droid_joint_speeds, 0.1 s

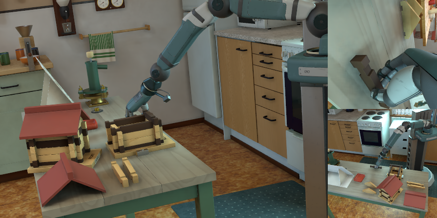R joints 82 71 66 2 -56, 149 -731 32, -45 -35 -82, 76 -63 -15, 12, tips 15 33 124, 24 60 125, 7 60 125. Torso joints 657. Base. Camera 1616 549 550, -76 -60 -24, -59 80 -11

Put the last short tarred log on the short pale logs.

[-0.08, -0.76, 0.84, -0.20, 0.23, 1.00, 0.000, 0.000, 0.000, 0.000, 0.000, 0.000, 0.000, 0.000, 0.000, 0.000, 0.000, 0.000, 0.00]
